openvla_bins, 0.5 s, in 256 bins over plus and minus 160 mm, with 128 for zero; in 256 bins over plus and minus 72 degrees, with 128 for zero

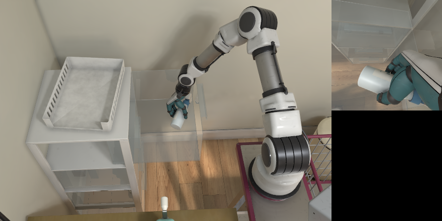R 65 25 1535, 33 81 48, -78 -5 63, 45, tips 15 15 124, 21 75 125, 4 75 125, -13 74 122. Camera 1260, -2 -62 -78

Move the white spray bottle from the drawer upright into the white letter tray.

111 103 76 137 117 123 79 128 128 128 128 128 128 128 128 128 128 128 128
